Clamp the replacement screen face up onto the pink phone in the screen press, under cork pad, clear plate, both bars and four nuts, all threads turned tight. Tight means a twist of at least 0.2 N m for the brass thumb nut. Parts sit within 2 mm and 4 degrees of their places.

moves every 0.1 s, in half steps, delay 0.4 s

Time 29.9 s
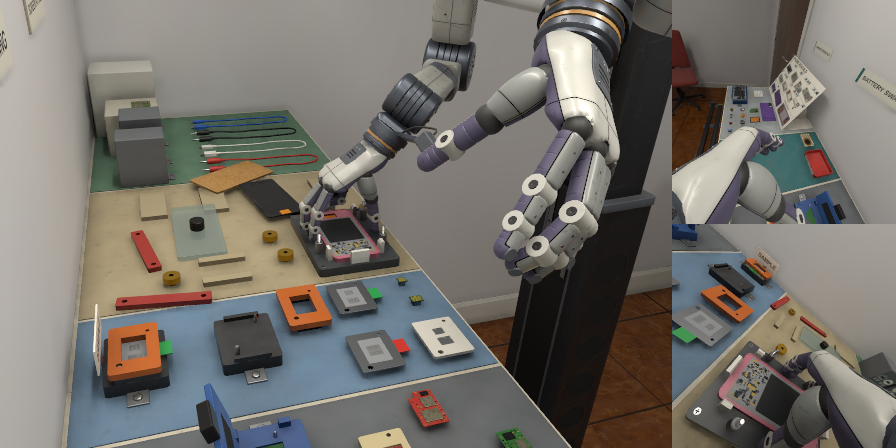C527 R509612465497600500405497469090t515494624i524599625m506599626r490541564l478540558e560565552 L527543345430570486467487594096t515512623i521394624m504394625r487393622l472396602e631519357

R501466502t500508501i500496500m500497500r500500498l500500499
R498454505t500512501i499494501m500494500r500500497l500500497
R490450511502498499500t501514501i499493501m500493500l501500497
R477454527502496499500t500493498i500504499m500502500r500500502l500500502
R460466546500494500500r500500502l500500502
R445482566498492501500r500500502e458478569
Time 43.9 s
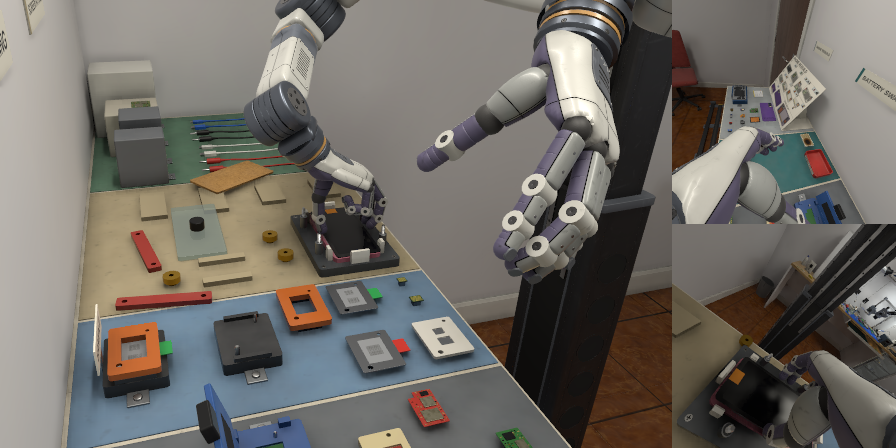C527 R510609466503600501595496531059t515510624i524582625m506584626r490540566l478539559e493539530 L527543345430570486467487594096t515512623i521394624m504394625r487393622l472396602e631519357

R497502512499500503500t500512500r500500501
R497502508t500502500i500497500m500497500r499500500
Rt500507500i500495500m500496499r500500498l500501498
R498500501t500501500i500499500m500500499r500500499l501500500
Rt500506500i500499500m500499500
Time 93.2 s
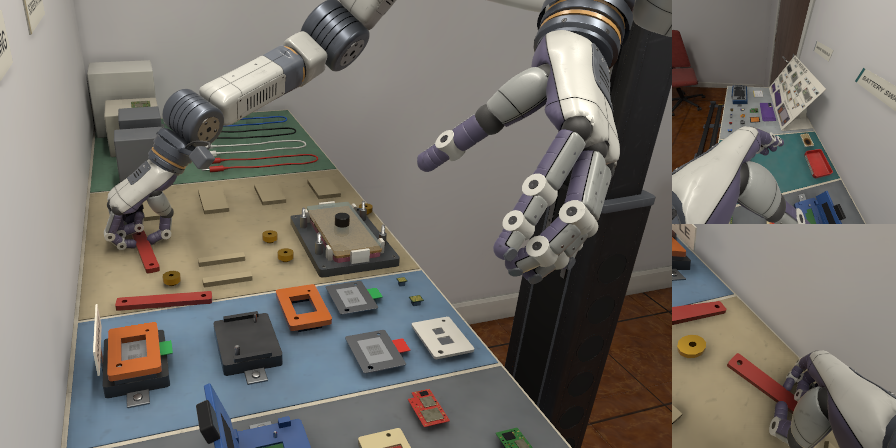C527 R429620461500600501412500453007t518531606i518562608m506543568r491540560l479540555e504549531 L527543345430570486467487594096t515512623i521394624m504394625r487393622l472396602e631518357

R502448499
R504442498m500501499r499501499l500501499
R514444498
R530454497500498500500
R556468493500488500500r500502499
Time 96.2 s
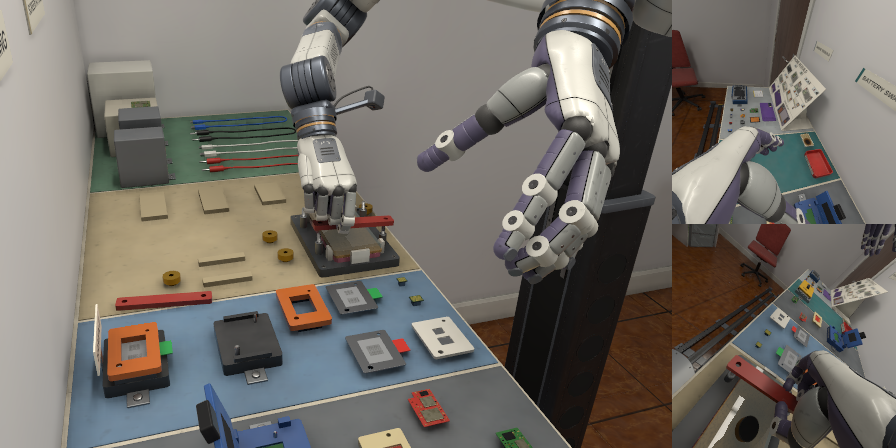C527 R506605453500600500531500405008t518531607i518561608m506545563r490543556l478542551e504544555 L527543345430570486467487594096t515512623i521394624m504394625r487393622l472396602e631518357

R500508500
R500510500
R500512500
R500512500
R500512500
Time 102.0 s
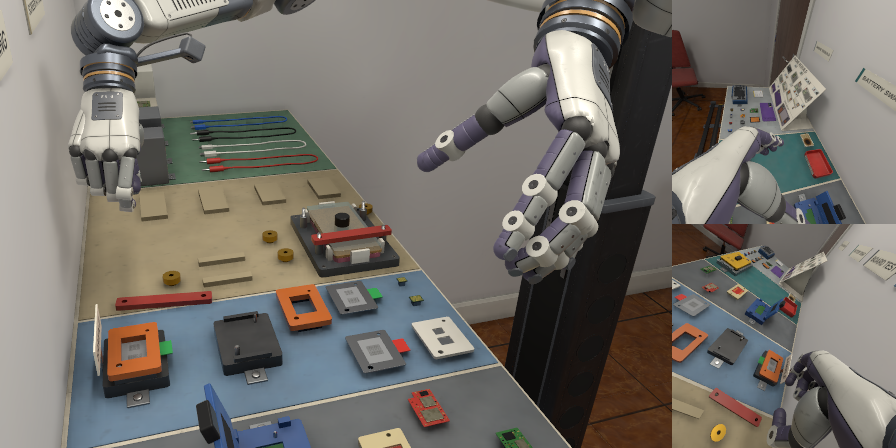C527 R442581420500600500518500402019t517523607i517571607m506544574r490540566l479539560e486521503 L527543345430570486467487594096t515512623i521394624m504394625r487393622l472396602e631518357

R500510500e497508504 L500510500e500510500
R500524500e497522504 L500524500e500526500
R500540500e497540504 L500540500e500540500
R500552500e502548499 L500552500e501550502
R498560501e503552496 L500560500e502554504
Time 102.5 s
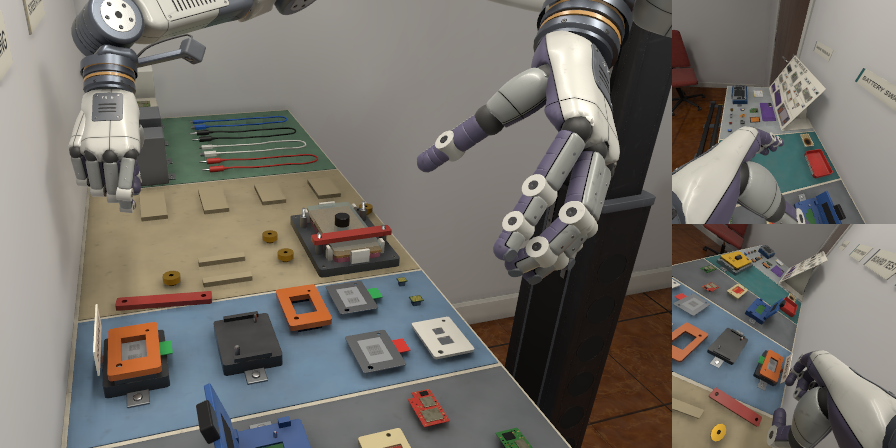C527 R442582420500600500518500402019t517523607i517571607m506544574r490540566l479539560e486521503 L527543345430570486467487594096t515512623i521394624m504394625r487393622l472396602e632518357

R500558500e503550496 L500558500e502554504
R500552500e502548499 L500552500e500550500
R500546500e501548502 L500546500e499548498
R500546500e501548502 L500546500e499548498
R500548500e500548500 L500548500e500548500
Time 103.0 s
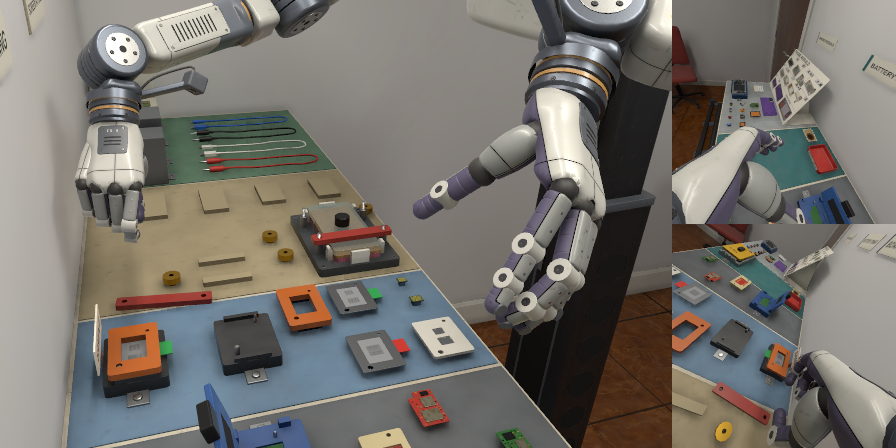C527 R441593420500600500518500402019t517523607i517571607m506544574r490540566l479539560e486530503 L527554345430570486467487594096t515512623i521394624m504394625r487393622l472396602e632528358

R500548500e500548500 L500548500e500548500
R500548500e500548500 L500548500e500548500
R500546500e499548503 L500546500e499548498
R500538500e496546506 L500538500e498544496
R500524500e496534506 L500524500e498532496
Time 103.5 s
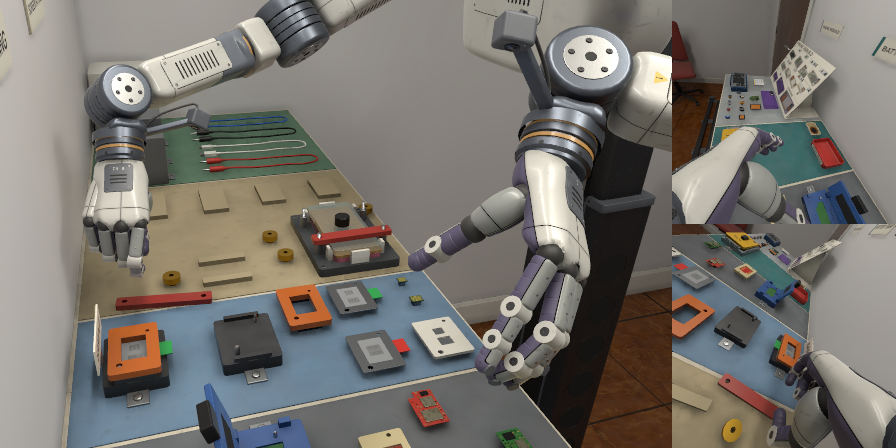C527 R442605420500600501518500402019t517523607i517571607m506544574r490540566l479539560e486542503 L527566345430570486467487594096t515512623i521394624m504394625r487393622l472396602e632540358

hold
hold
R500500500
L500502500
hold
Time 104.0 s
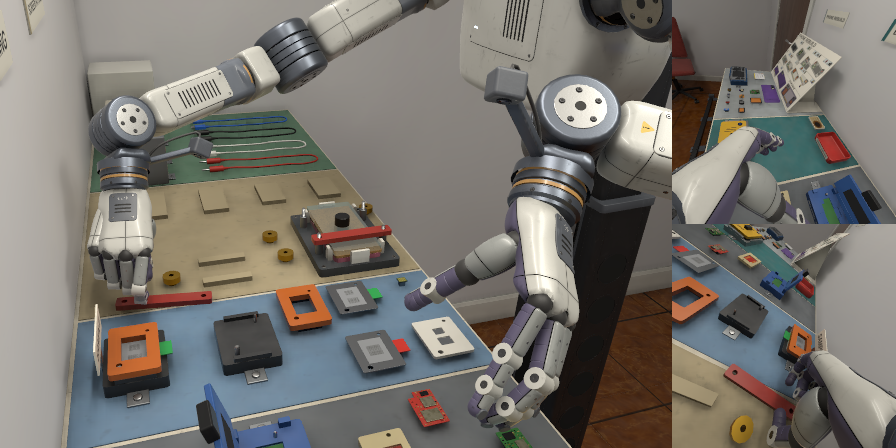C527 R442614420500600501518501402019t517523607i517571607m506544574r490540566l479539560e486553504 L527575345430570486467487594096t515512623i521394624m504394625r487393622l472396602e632551357

hold
R500504500
R500506500
R498510501498502501500
R497512499
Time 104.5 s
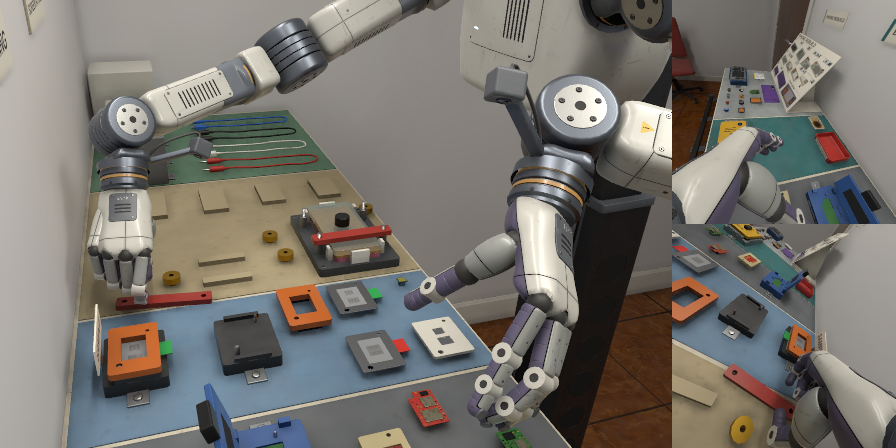C527 R442614420500600501518500402019t517523607i517571607m506544574r490540566l479539560e486553504 L527575345430570486467487594096t515512623i521394624m504394625r487393622l472396602e631551357

R497514499
R499512498
R500512500
R500512500
R500512500
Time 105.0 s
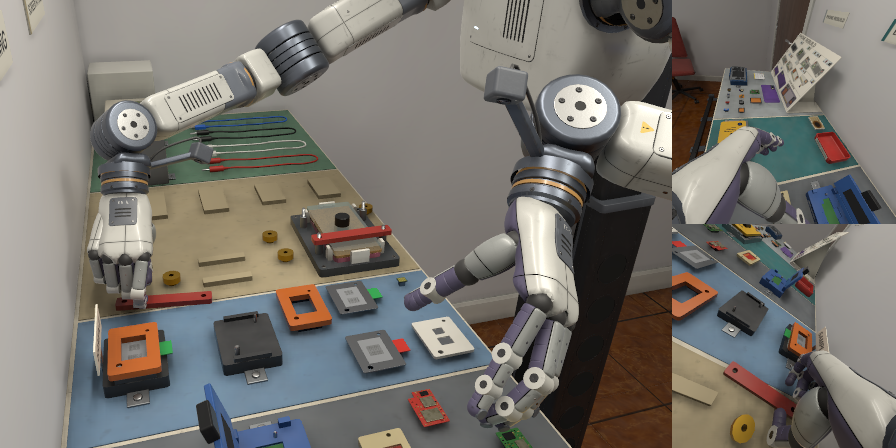C527 R441616420500600500517500401019t517523607i517571607m506544574r490540566l479539560e486554504 L527575345430570486467487594096t515512623i521394624m504394625r487393622l472396602e631551357

R500512500
R500512500
R500512500
R500512500
R500510500
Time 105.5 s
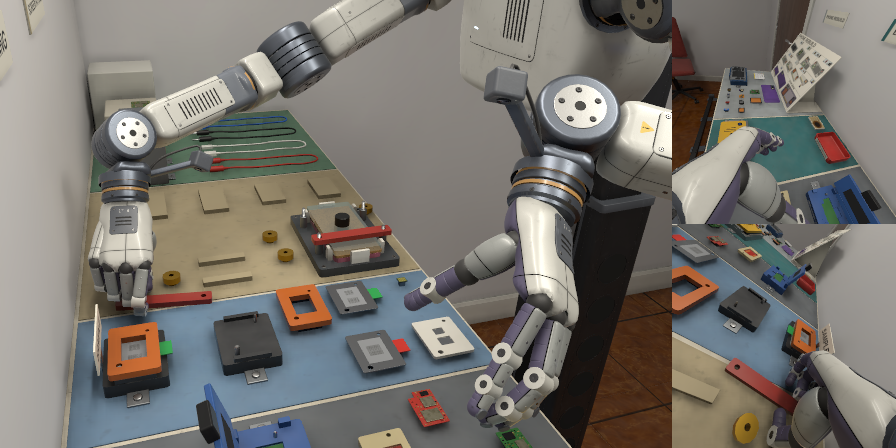C527 R441619420500600500517500401019t517523607i517571607m506544574r490540566l479539560e487554502 L527575345430570486467487594096t515512623i521394624m504394625r487393622l472396602e631551357

R500500500
Rt499501500i499500501
hold
hold
hold
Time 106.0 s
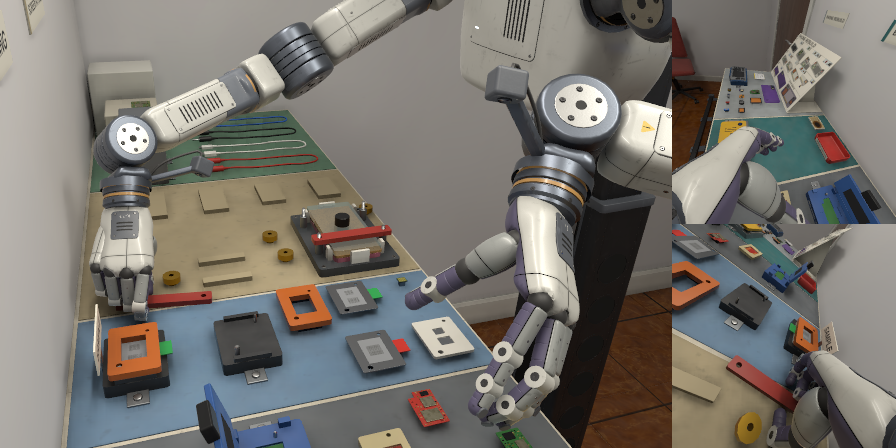C527 R441620420499600499517500401019t517523606i517571607m506544574r490540566l479539560e488554500 L527575345430570486467487594096t515512623i521394624m504394625r487393622l472396602e631551357

hold
Rt501505500i501495500
hold
Ri501495500
Ri500495500
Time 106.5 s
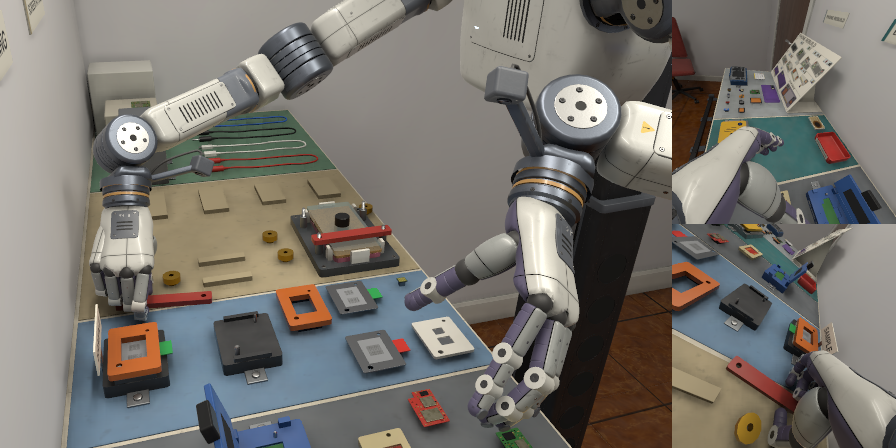C527 R441620420500600500517500401019t516524606i517571608m506544574r490540566l479539560e488554501 L527575345430570486467487594096t515512623i521394624m504394625r487393622l472396602e631551357

Ri500495500
Rt500502500i500495500
Rt500503500i500495500
Rt500499500i501495500
Rt501503498i501497498m500500499l500500499
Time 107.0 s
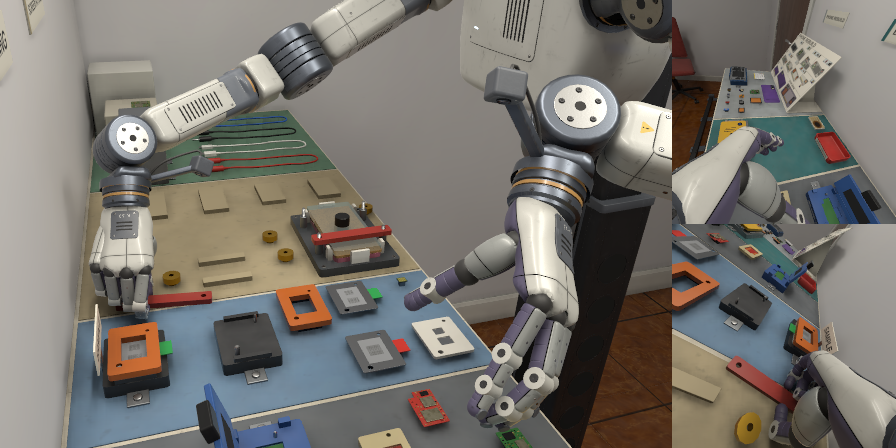C527 R441620420500600500517500401011t517528606i518564608m506544574r490540566l479539560e488554501 L527575345430570486467487594096t515512623i521394624m504394625r487393622l472396602e631551357

Rt501508496i501493495m500500497r500500497l500500497
Rt501512495i502490494l501500497
Rm500500497r500500497
Rt500511495i502488494m500500497r500500497l501501498
Rt501511495m500500497l501500498
Rm500500497r500500497l500500498
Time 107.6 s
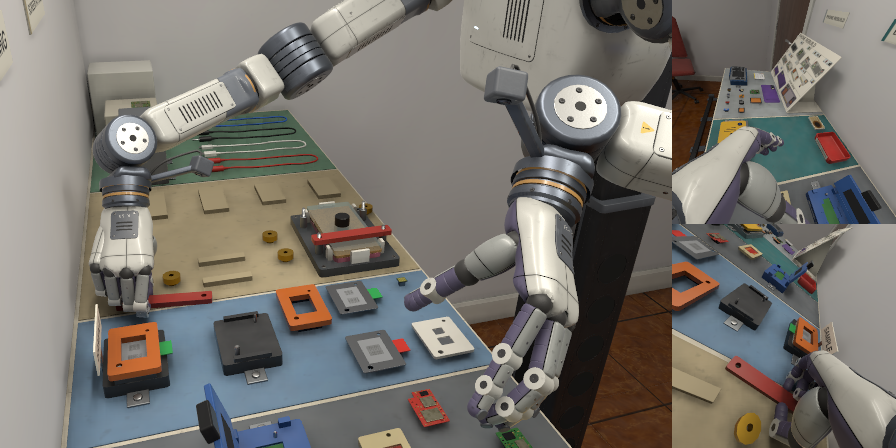C527 R441620420500600500517500401007t518530606i518561607m506544573r490540565l478539559e488554501 L527575345430570486467487594096t515512623i521394624m504394625r487393622l472396602e631551357

Rm500500497r500500497l500500498
hold
R500500500m500500497r500501497l500501498
R500494500e501492497 L500492500e500492500
R500480500e501478497 L500480500e500480500
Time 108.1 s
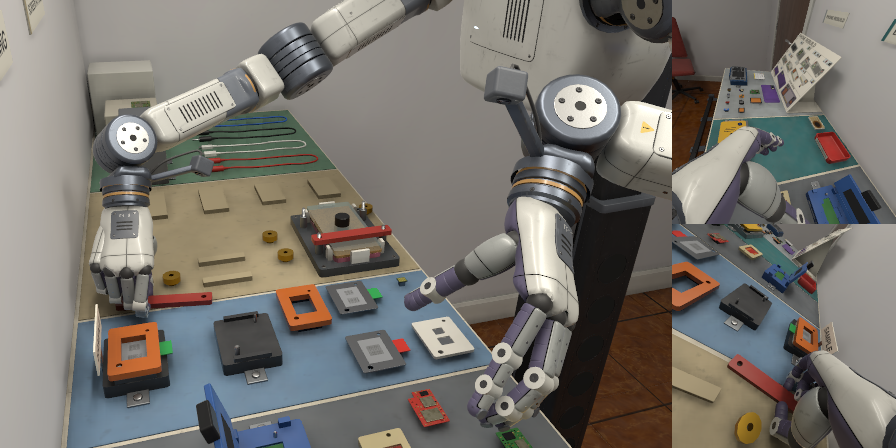C527 R441620420500600500517500401007t518531606i518562608m506544568r490540561l479540555e488554501 L527575345430570486467487594096t515512623i521394624m504394625r487393622l472396602e631551357

R500462500t500511495m500501498r499501499l500501499e501462497 L500462500e500464500
R500448500e498452501 L500450500e499452498
R500438500e496448506 L500440500e498448496
R500440500r500502499e496450506 L500442500e498448496
R500448500e499452503 L500448500e500452500
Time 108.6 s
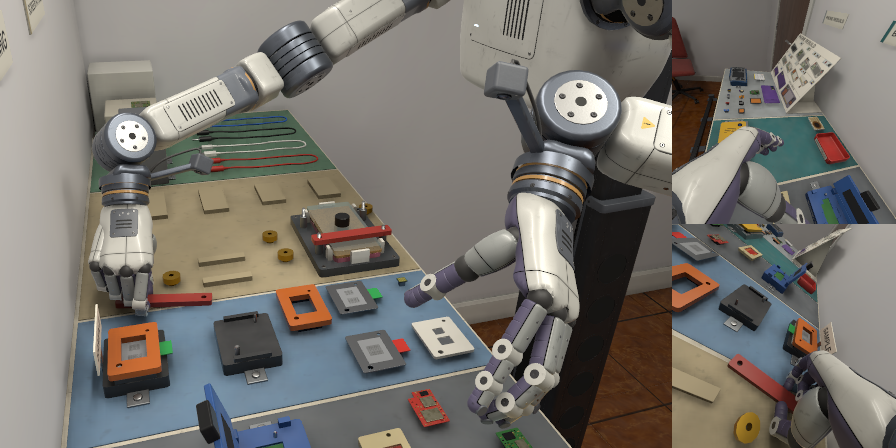C527 R441619420500600500517500401007t518531607i518562608m506544564r491541557l479541552e488553501 L527573345430570486467487594096t515512623i521394624m504394625r487393622l472396602e631549357

R500452500e500452500 L500452500e500452500
R500452500e499450498 L500452500e500452500
R500452500e499450498 L500452500e500452500
R501452502e500452500 L500452500e500452500
R500452500e499452498 L500452500e500452500
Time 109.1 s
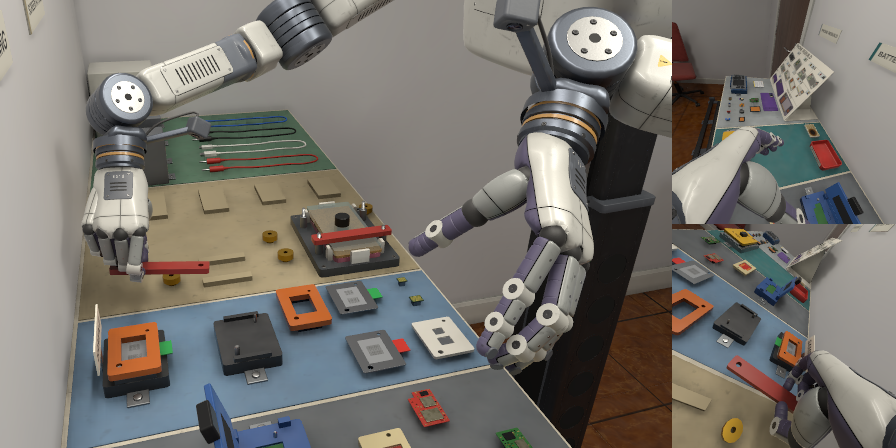C527 R441605420500600500517500401007t518531607i518562608m506545563r490543556l478542551e487541502 L527560345430570486467487594096t515512623i521394624m504394625r487393622l472396602e631538357

R500452500e500452500 L500452500e502452499
R500460500e502454495 L502460499e503454501
R502470499e505460491 L502472499e504462503
Re501478493
hold
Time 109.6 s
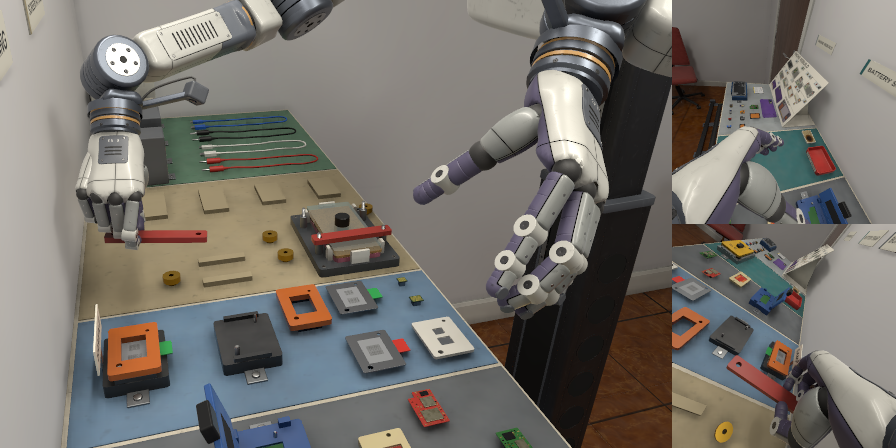C527 R441594420500600500517500401007t518531607i518562608m506545563r490543556l478542551e487529502 L527548345430570486467487594096t515512623i521394624m504394625r487393622l472396602e631526357

hold
hold
L498498501
hold
R504500505
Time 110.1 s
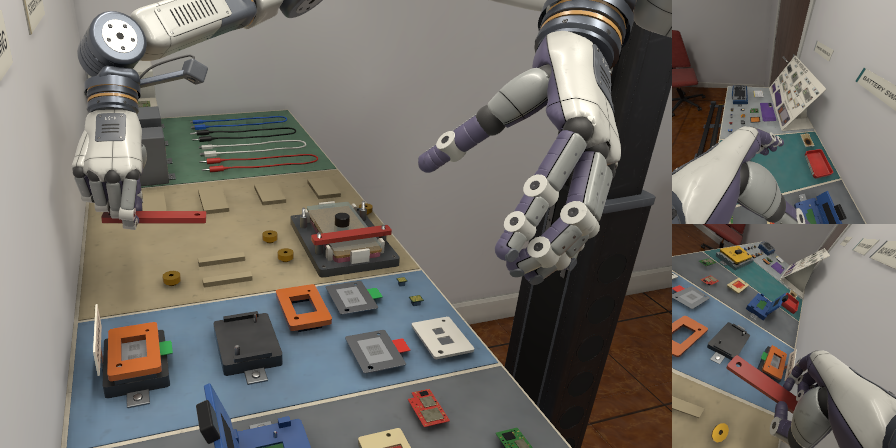C527 R441588420500600500517500401007t518531607i518562608m506545563r490543556l478542551e488522501 L527543345430570486467487594096t515512623i521394624m504394625r487393622l472396602e632519357

R510502511
R523506524
R539510539499498498500
R558516556
R572518567499496498500
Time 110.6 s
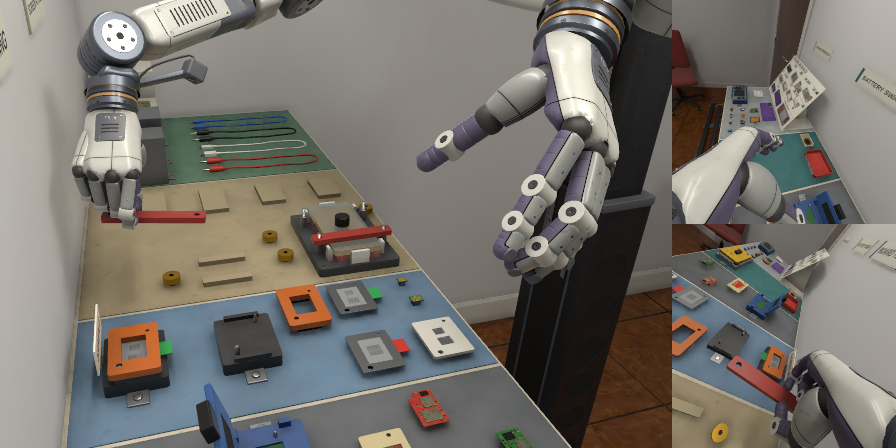C527 R441588420500600500517500401007t518531607i518562608m506545563r490543556l478542551e488522501 L527543345430570486467487594096t515512623i521394624m504394625r487393622l472396602e631519357

R580520574500496500500
R581520576500494500500
R583520575500494500500e522522605
R583520575499492498500
R581520576501492497500
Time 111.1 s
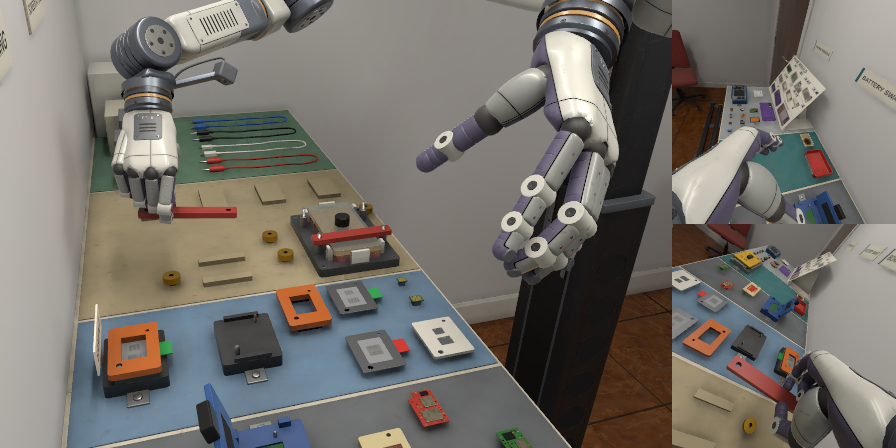C527 R452591430500600499518499402007t518531607i518562608m506545563r490543556l478542551e488531521 L527543345430570486468487594096t515512623i521394624m504394625r487393622l472396602e631519357

R582522578501494497500
R581520576499494498500
R581522576500494500500
R580522573500494500500
R577522572502494499500
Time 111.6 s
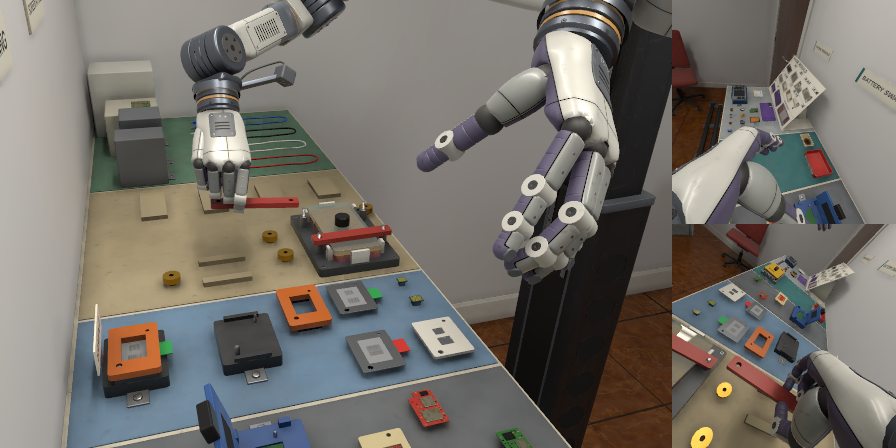C527 R471596449500600499524500403007t518531607i518562608m506545563r490543556l478542551e494537546 L527543345430570486467487594096t515512623i521394624m504394625r487393622l472396602e632519357

R565522562501494497500
R550522549
R533520531
R519514515500498500500
R507508505
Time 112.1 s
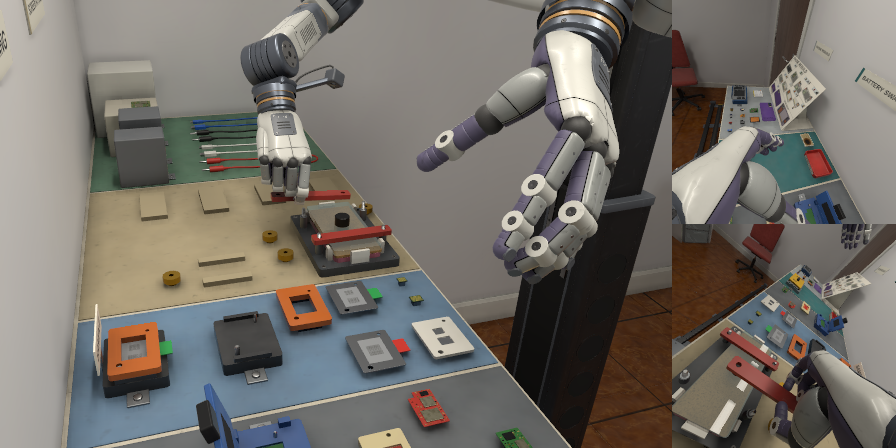C527 R491601467499600499528499404007t518531607i518562608m506545563r490543556l478542551e503538567 L527543345430570486467487594096t515512623i521394624m504394625r487393622l472396602e632519357

hold
hold
hold
R499500498
R499502498501498497500
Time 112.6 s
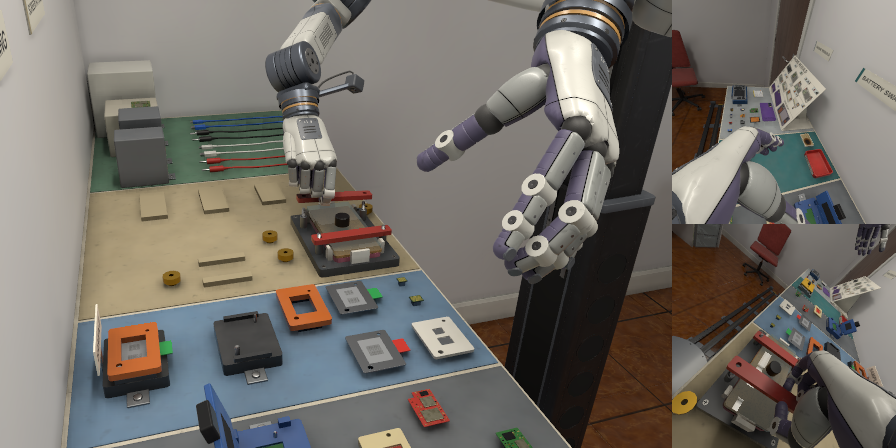C527 R499605474500600499530499405007t518531607i518562608m506545563r490543556l478542551e507537573 L527543345430570486467487594096t515512623i521394624m504394625r487393622l472396602e631519357

R499504498503498496500
R497504499505498496500
R497504499503498496500
R497504499503498496500
R500506500501498497500
R500506500
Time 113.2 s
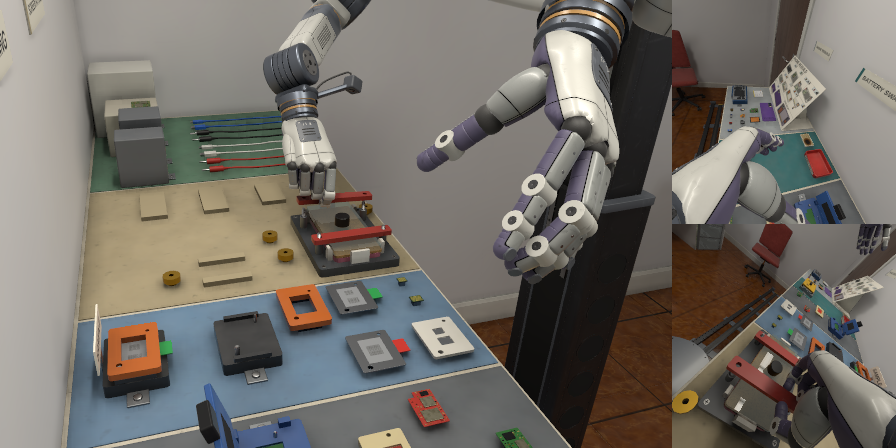C527 R499606474502600501531500405007t518531607i518562608m506545563r490543556l478542551e507537573 L527543345430570486467487594096t515512623i521394624m504394625r487393622l472396602e631519357

R500508500
R500508500
R500510500
R502512499
R502514499
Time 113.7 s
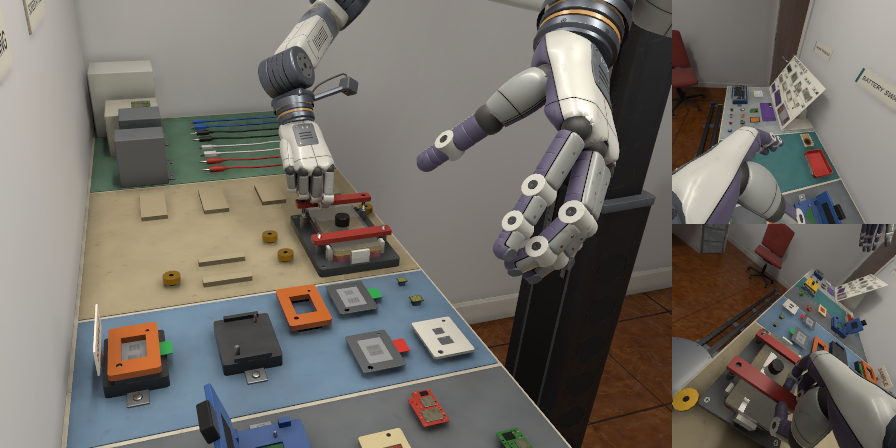C527 R498607474504600502533501405007t518531607i518562608m506545563r490543556l478542551e506538571 L527543345430570486467487594096t515512623i521394624m504394625r487393622l472396602e631519357

R500514500
R498512501
R500510500
R500508500t499511494i503487493
R500506500
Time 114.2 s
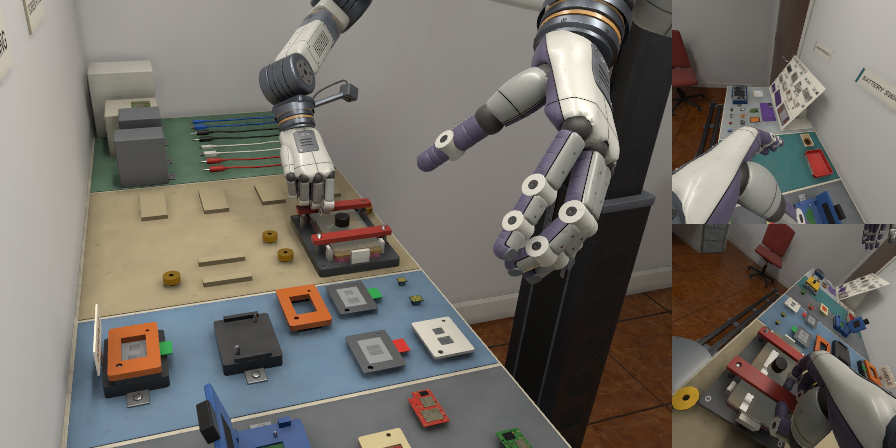C527 R499610474504600502533501405007t518531607i518562608m506545563r490543556l478542551e507539570 L527543345430570486467487594096t515512623i521394624m504394625r487393622l472396602e631519357

R500500500
hold
hold
hold
hold
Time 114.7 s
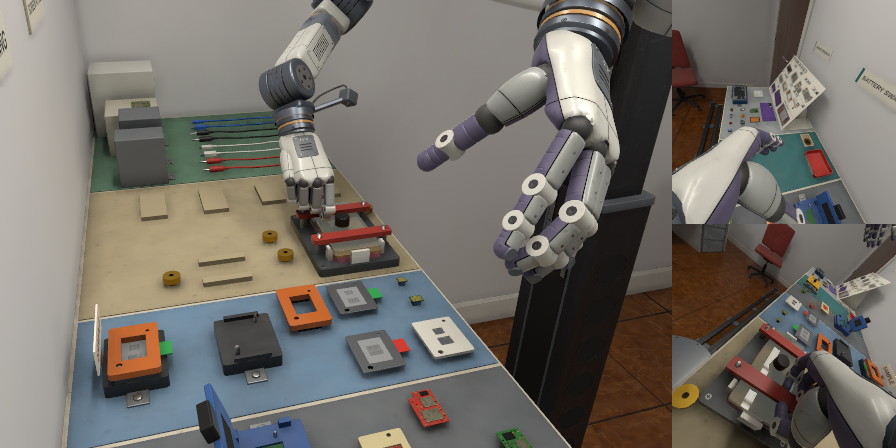C527 R498612474504600502533501405007t518531606i520561608m506545563r490543556l478542551e507540570 L527543345430570486467487594096t515512623i521394624m504394625r487393622l472396602e631519357

hold
R500500500t500508496i501491495
Rt500503499i500497499
Rt500499500i500501500
Rt500496501i500503500
Rt499494501i500505500
Rt499493500i499508500m500499505r500498504l500499501
Rt499497499i497506499m500498507r500499504l501498505
Ri498503499m500499509r500498507l500499504
Ri498500500m500500506l500499503
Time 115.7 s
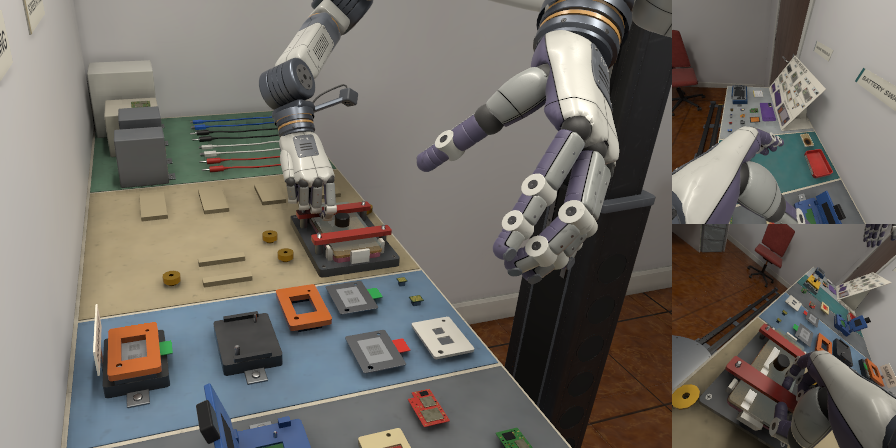C527 R498611474504600502532501405010t518529607i520563608m506545563r490543556l478542551e507540570 L527543345430570486467487594096t515512623i521394624m504394625r487393622l472396602e631519357

Rm500501504r500500503l500500502
Rr500500502
Rr500500502l500500502
Rm500500501
Rr500500502l500500502
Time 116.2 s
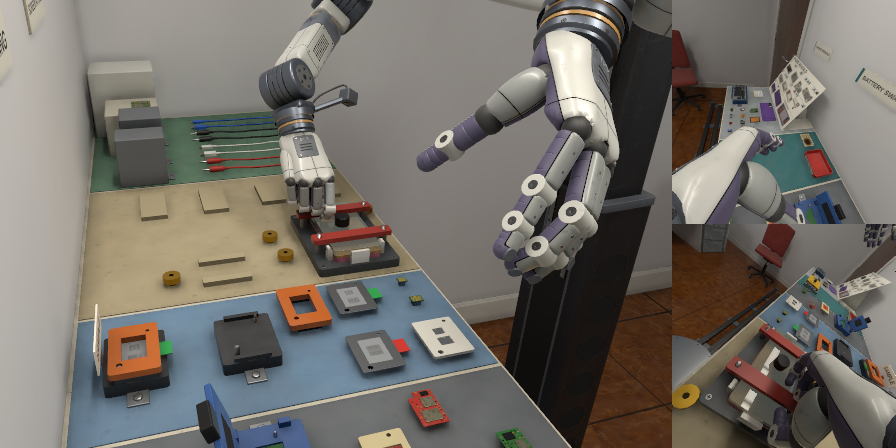C527 R498611474504600502533501405017t517524607i518570608m506543572r490541563l478540556e507540570 L527543345430570486467487594096t515512623i521394624m504394625r487393622l472396602e631519357

R500494500l501500501
R500482500
R498464501l501499501
R500448500
R500442500
R500452500
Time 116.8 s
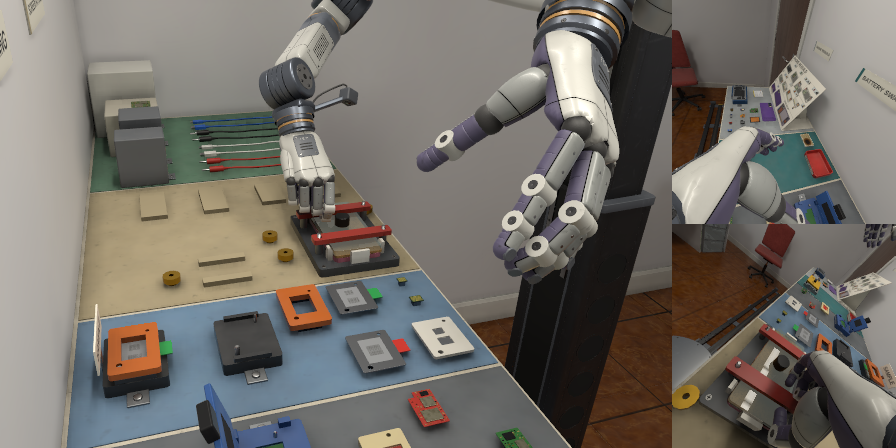C527 R499611474504600502533501405017t517524606i517570608m506544574r490541566l478540559e507539570 L527543345430570486467487594096t515512623i521394624m504394625r487393622l472396602e631519357

R500468500
R500486500
hold
hold
hold
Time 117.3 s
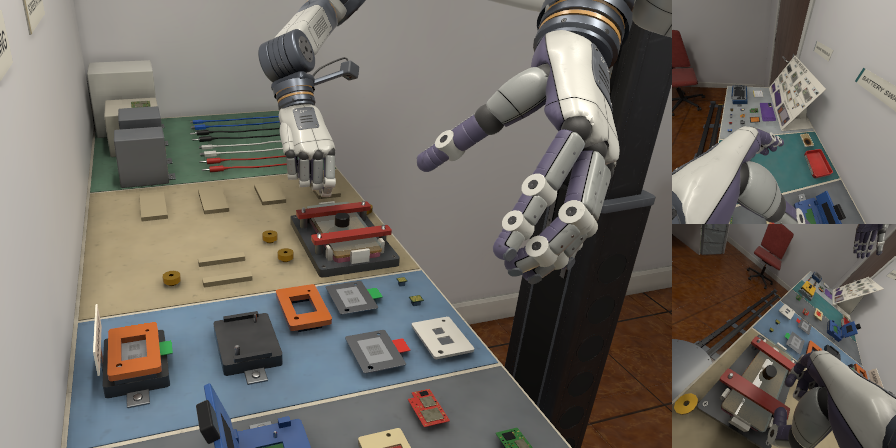C527 R498599474503600502533501405017t517524606i517570608m506544574r490541566l479539560e505536572 L527543345430570486467487594096t515512623i521394624m504394625r487393622l472396602e631519357

Rt501500501i500501502
Rt501494508i498508510
Rt501482516i498521516
Rt501472516i499528513
Rt498471508i500523505
Rt499482501
Rt497492499i500506499
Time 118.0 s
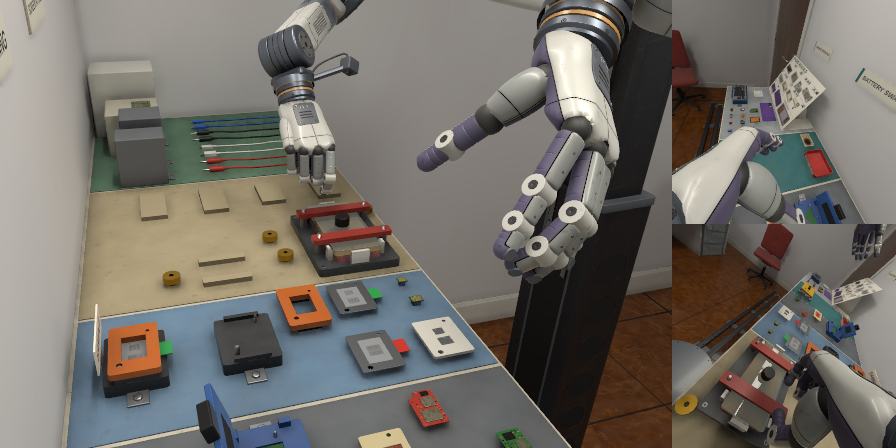C527 R498598474504600502533501405024t518521612i516575615m506544574r490541566l479539560e505535573 L527543345430570486467487594096t515512623i521394624m504394625r487393622l472396602e631519357

Rt498497499
hold
R499500498t500512501i500489502
R498500496500502500500t500515501
R496500491500506500500t500514501i500487501
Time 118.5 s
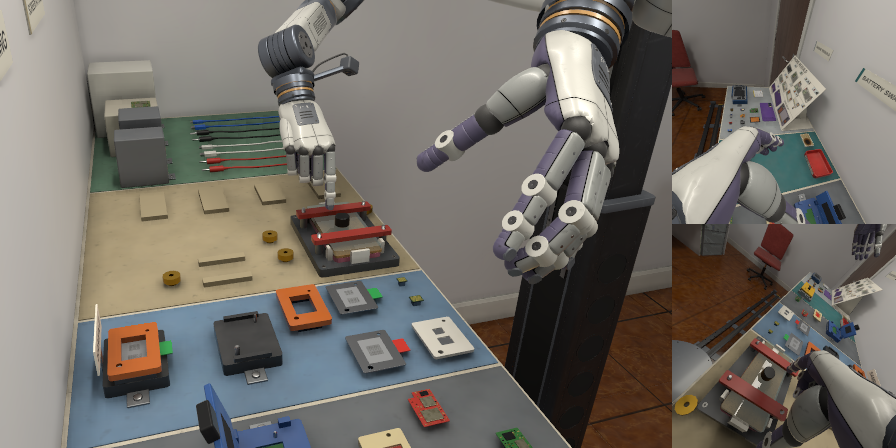C527 R498598474504600502533501405070t516489623i515605624m506544574r490541566l479539560e505535573 L527543345430570486467487594096t515512623i521394624m504394625r487393622l472396602e631519357

R492500484500510500500t500511500i500490500
R490500478500514500500t500512500i500490500
R486500476500518500500t500512500i500490500
R485500474499520503500t500511500i500490500
R484500472499520503500t500508500i500490500
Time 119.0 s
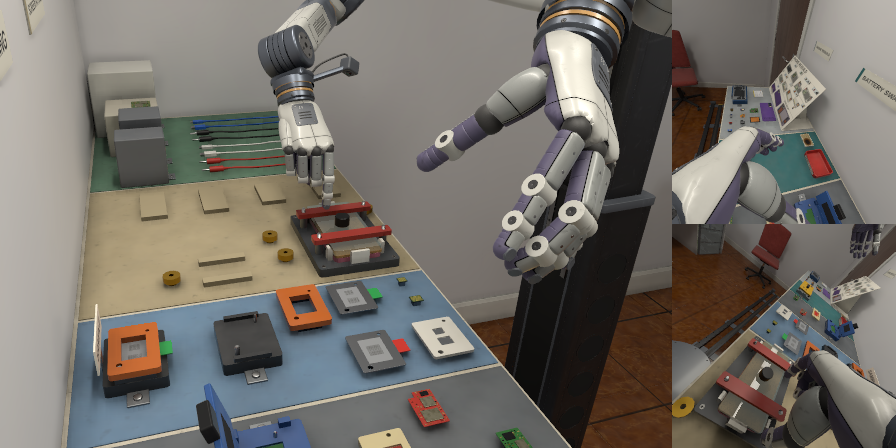C527 R498599473504600502530501405049t515504625i515591626m506544574r490541566l479539560e505536572 L527543345430570486467487594096t515512623i521394624m504394625r487393622l472396602e631519357

R486498471499520503500t500501499i500497499r500500499
R484500472501520502500t500508498i501490498m500500498r500500498l500501498
R486500471499520503500t500499500i500497500m500499500r500499500l500501500
R484500472498520501500t501506499i501491499m500500499r500500499l500500499
R484500472498520501500t500499501i500501501m500500501r500500501l500500501
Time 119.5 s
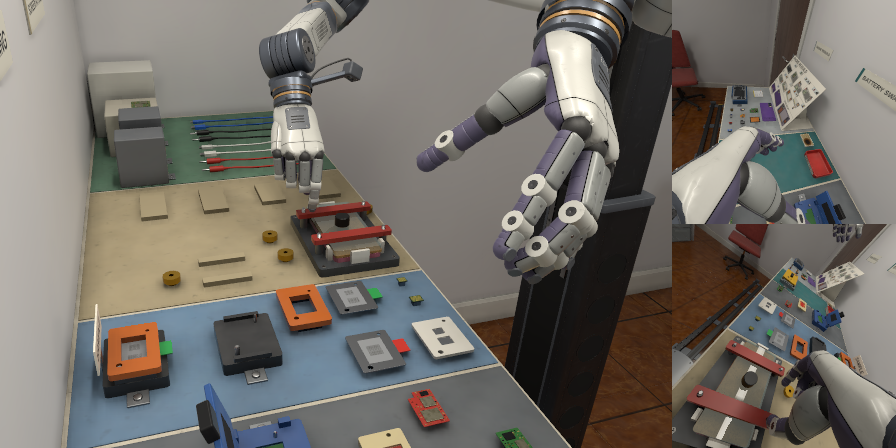C527 R495598467503600501516501401025t515519625i515576626m506544574r490541566l479539560e505538569 L527543345430570486467487594096t515512623i521394624m504394625r487393622l472396602e631519357

R484500472501520502500t500506499i500495499m500501500r500500499l500499500
R486500471501520502500t499498501i499504501m500500501r500500501l500500501
R486500471501520502500
R486502471499520503500t500497501
R486506476499518503500i500501500
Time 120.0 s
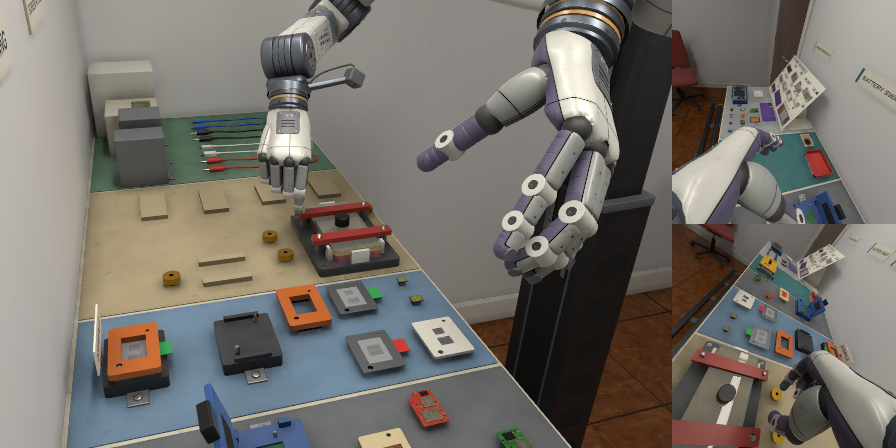C527 R491598460502600500499500400019t515523624i516570625m506543574r490540566l479539559e506542564 L527543345430570486467487594096t515512623i521394624m504394625r487393622l472396602e631519357

R490514480499514503500
R491526486500510500500
R496536491500506500500
R498538496
R502536499
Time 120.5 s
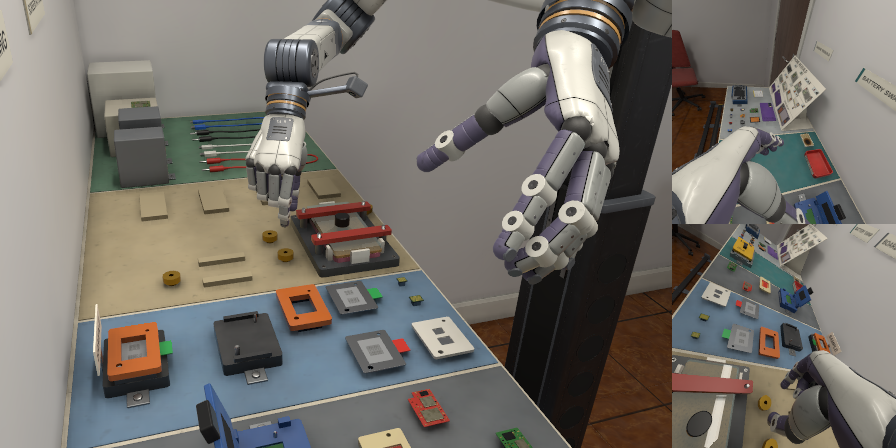C527 R487599453501600500483500402021t515522625i515572626m506543574r490540566l478539560e508547558 L527543345430570486467487594096t515512623i521394624m504394625r487393622l472396602e631519357

R500526500
R500516500
hold
R500502500
hold
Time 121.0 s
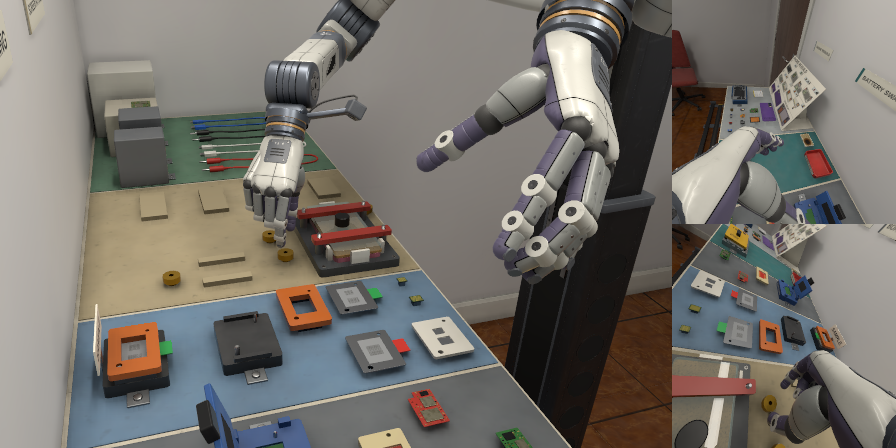C527 R487607452501600500479500402021t515522625i515572626m506543574r490540566l478539560e510549555 L527543345430570486467487594096t515512623i521394624m504394625r487393622l472396602e631519357

hold
R500506500
R500514500
R501524502
R501530502
R500526500
R500520500
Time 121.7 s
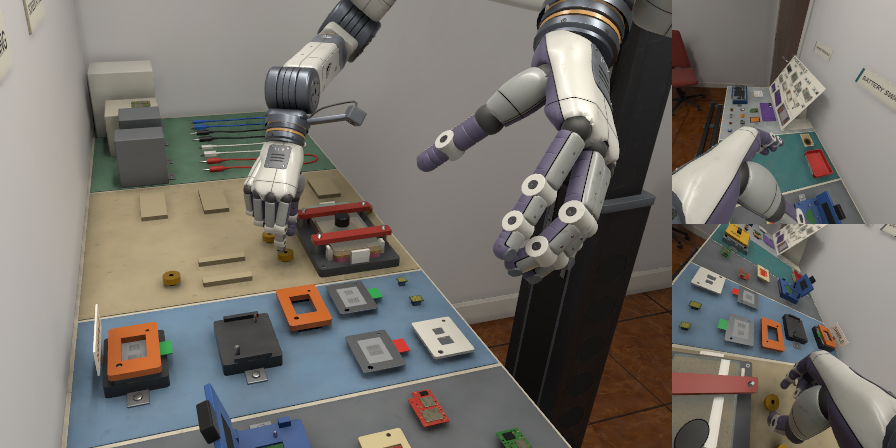C527 R487609452501600500479500402021t515522625i515572626m506543574r490540566l478539560e511550554 L527543345430570486467487594096t515512623i521394624m504394625r487393622l472396602e631519357

hold
R500504500
hold
hold
Rt500506500i500494500
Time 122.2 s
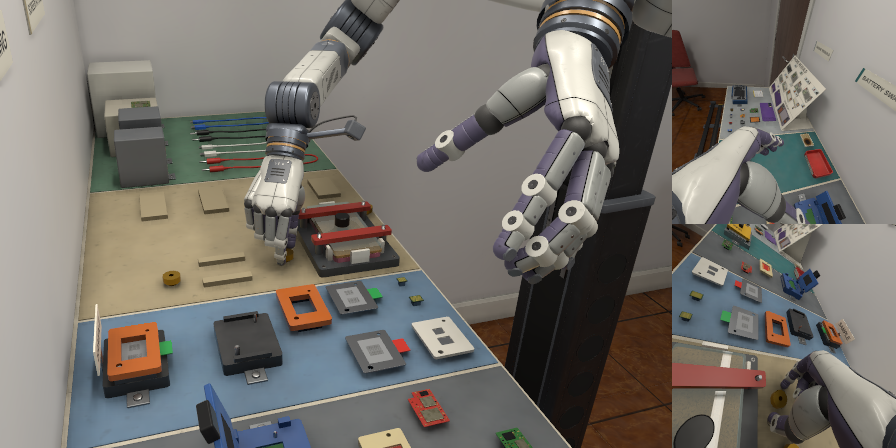C527 R487615452501600500479500402021t515522625i515572626m506543574r490540566l478539560e512551553 L527543345430570486467487594096t515512623i521394624m504394625r487393622l472396602e631519357

hold
Rt500506500i500494500
Rt500505500i500494500
Rt500505500i500494500
Rt500502500i500499500
Rt501505498i501494498m500500499r500500499l500500499
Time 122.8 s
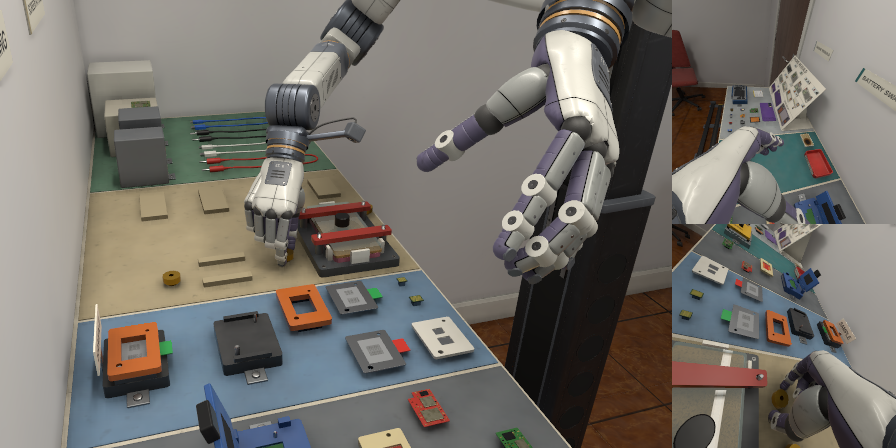C527 R487615452501600500479500402015t515526625i515568626m506543574r490540566l478539560e512551553 L527543345430570486467487594096t515512623i521394624m504394625r487393622l472396602e631519357

Rt501510497i502489497m500500497r500500497l500500497
Rt501513496i502486496l501500497
Rt501513496m500500497r500500497
Rt501514496i502487496m500500497r500500497l501501498
Rm500500497r500500497l501501498
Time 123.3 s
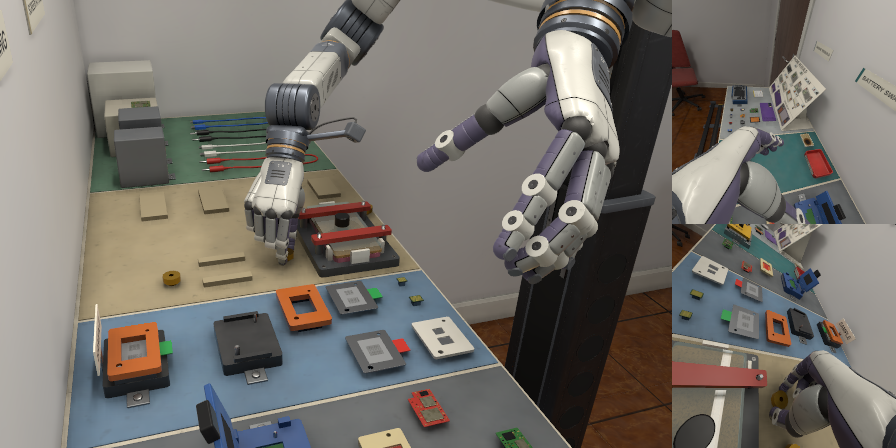C527 R487615452501600500479500402010t515529625i515565626m506543574r490540566l478539560e512551553 L527543345430570486467487594096t515512623i521394624m504394625r487393622l472396602e631519357

Rm500500497r500500497l500500498
Ri501486496m500500497r500500497l500500498
hold
Rm500500497r500501497l500501498
R500494500
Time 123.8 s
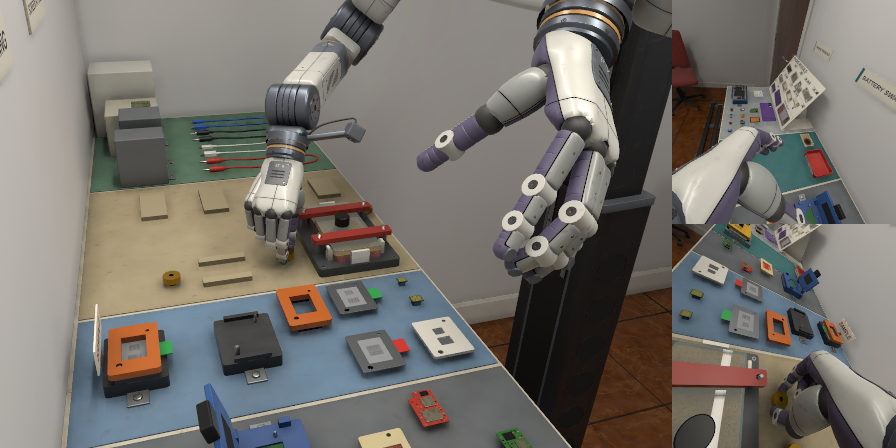C527 R487615452501600500479500402009t515530624i516564626m506544569r490540561l479540555e512551553 L527543345430570486467487594096t515512623i521394624m504394625r487393622l472396602e631519357

R500486500
R500472500m500501498r499501499l500501499
R500462500
R500450500
R502444499r500501499l500500499
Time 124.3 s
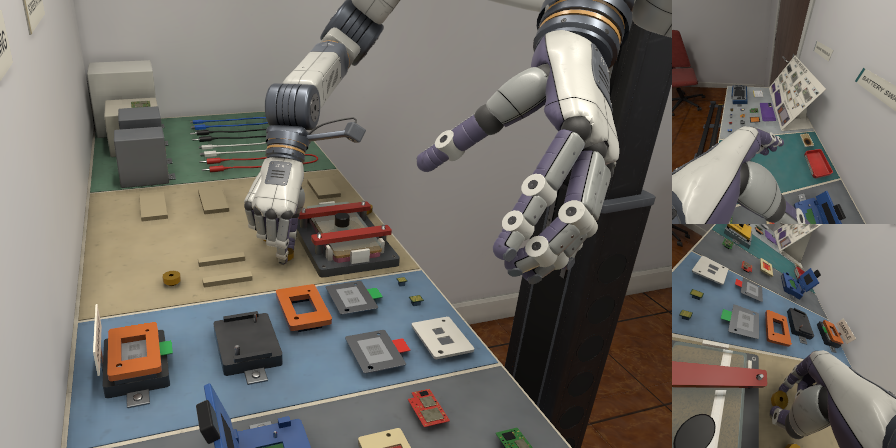C527 R487615452501600500479500402009t515530624i515563626m507544565r490541557l479541552e512551553 L527543345430570486467487594096t515512623i521394624m504394625r487393622l472396602e631519357

R511446499500504500500
R524454499500506500500
R544470499500510500500
R555484498500514500500
R554500496499514498500
